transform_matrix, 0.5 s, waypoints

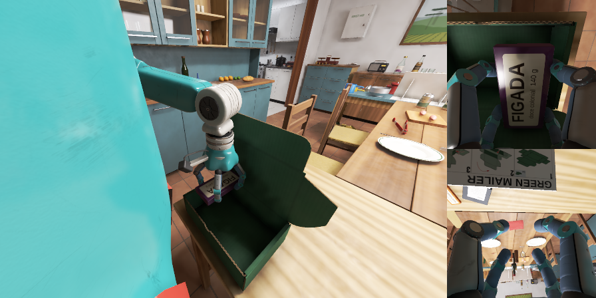R 419 -304 1192, 43 20 -88, 41 83 39, 46, tips 0 -30 123, 30 0 123, 0 30 123, -30 0 123. L 257 326 895, 0 0 -100, -81 59 0, 78, tips 0 49 123, 43 0 123, 0 -42 123, -50 0 123. Base. Head 60 33. Camera 121 77 1188, 43 73 -54, 86 -51 0
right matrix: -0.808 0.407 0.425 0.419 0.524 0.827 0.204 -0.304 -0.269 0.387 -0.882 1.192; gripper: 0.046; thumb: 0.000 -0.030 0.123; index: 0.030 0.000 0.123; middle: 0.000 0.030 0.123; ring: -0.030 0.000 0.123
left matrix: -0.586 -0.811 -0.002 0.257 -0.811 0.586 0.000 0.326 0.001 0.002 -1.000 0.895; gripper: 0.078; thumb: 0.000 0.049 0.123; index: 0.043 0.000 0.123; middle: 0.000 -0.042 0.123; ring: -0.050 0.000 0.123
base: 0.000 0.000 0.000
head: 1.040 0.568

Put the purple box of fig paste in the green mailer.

right gripper: 0.047; middle: 0.000 0.031 0.123; ring: -0.031 0.000 0.123
left matrix: -0.587 -0.810 -0.002 0.255 -0.810 0.587 -0.001 0.324 0.002 0.001 -1.000 0.841; gripper: 0.063; thumb: 0.000 0.028 0.120; index: 0.012 -0.004 0.114; middle: 0.004 -0.011 0.114; ring: -0.020 -0.004 0.118
